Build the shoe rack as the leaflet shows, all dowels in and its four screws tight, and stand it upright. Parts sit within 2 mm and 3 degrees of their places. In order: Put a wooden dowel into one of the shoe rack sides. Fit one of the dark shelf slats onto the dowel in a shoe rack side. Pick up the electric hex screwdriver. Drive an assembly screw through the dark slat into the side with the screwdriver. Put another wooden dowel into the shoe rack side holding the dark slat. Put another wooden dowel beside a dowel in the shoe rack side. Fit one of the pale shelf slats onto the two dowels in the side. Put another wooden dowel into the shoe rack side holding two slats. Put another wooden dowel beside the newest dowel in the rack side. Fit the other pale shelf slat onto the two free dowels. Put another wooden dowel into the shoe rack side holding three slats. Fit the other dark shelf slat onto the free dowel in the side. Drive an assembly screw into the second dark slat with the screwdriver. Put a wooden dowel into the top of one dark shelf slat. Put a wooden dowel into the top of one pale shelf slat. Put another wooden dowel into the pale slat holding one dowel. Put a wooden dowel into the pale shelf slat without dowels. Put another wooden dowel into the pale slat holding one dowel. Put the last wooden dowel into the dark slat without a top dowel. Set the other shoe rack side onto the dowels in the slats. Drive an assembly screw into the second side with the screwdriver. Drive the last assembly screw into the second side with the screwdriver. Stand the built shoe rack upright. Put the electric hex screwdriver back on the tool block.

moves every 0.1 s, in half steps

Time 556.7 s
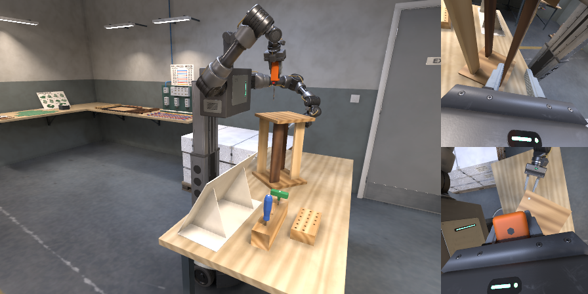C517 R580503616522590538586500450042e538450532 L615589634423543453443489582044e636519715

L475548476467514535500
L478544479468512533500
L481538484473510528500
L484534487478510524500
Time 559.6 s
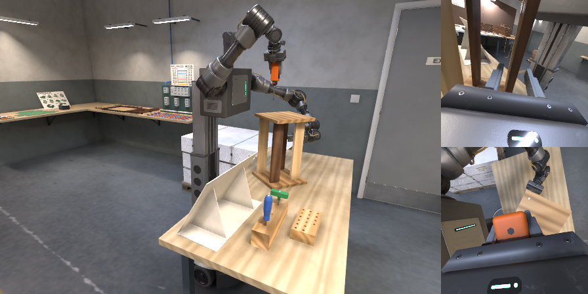C517 R580503616522590538586500450042e539450532 L602602622407500463463500593044e636546693

L436498475
L438500476
L446500479
L456498483
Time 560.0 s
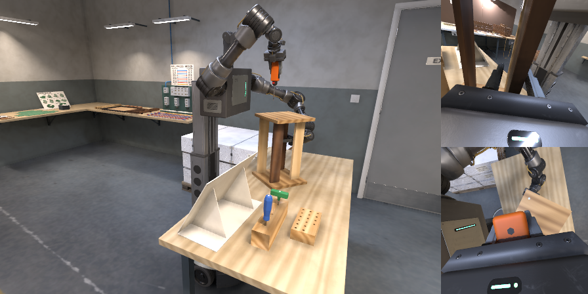C517 R580503616522590538586500450042e539450532 L591602618407500463463500593044e635549693

L469500489
L482500492
L490500496
hold
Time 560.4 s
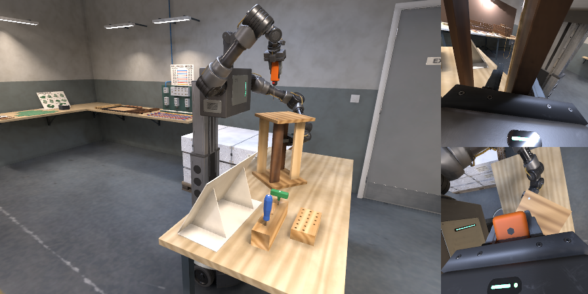C517 R580503616522590538586500450042e539450532 L586602615407500463463500593044e635551693

L496500500
L496500500500500500460
L496498500500500500460
L496498500500500500460
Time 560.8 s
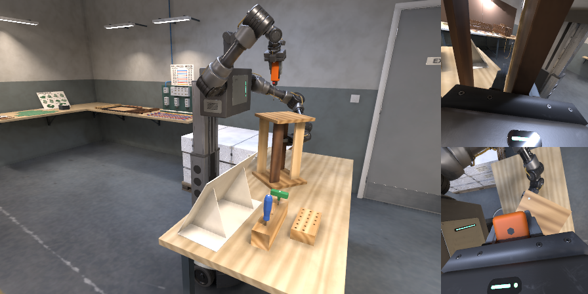C517 R580503616522590538586500450042e539450532 L586602615407500463463500593030e635550694

L496498500500500500470
hold
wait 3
L498494494503502501500
L501488487506502504500
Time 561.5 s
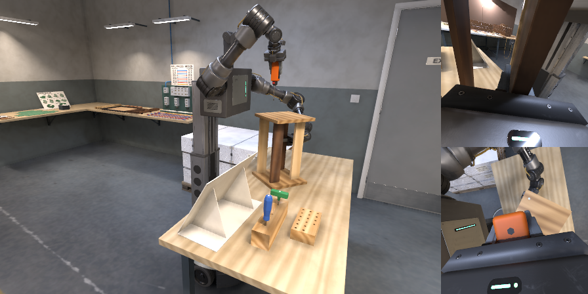C517 R580503616522590538586500450042e539450532 L586602615407500463463499593017e634551694

L506478474513502505500
L513466458519502509500
L518458443526502511500
L522454433529500514500
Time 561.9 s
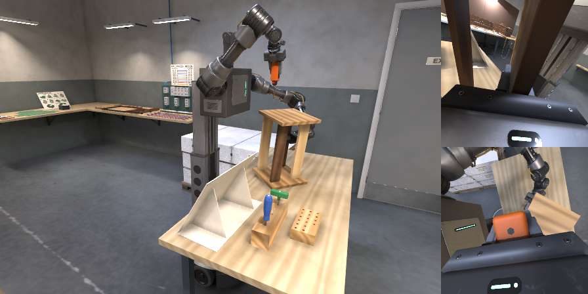C517 R580502616522590538586500450042e539450532 L588596609407500463463488592017e635550690

L526456427531500513500
L527460424531500513500
L528464421532502515500
L528468421530500516500
